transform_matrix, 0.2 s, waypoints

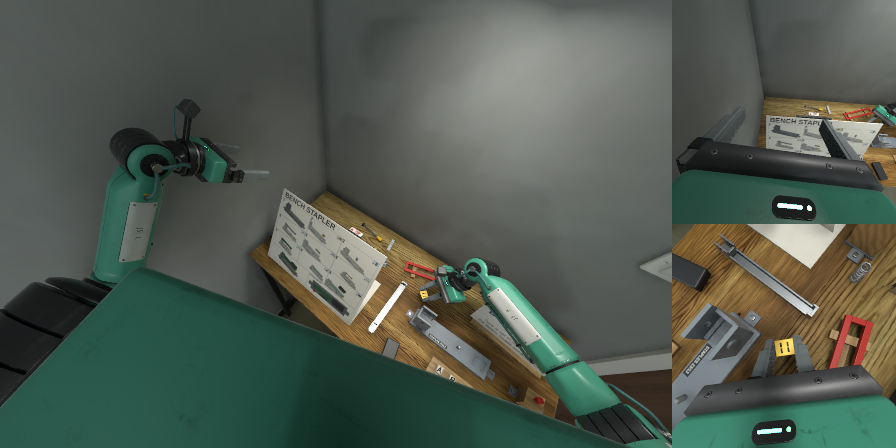R 503 -173 43, -17 49 -86, 90 43 7, 27. L 492 376 474, 77 -30 -57, -41 -91 -9, 110. Base. Camera 125 25 835, 57 19 -80, 32 -95 0
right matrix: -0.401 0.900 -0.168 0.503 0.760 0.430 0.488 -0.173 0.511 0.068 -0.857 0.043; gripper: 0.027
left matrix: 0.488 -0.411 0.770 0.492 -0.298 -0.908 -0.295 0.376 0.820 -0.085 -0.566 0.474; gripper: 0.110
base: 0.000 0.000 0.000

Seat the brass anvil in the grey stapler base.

right matrix: -0.407 0.913 -0.030 0.497 0.777 0.364 0.514 -0.186 0.480 0.186 -0.857 0.063; gripper: 0.000
left matrix: 0.489 -0.410 0.770 0.492 -0.298 -0.908 -0.295 0.376 0.820 -0.086 -0.566 0.474
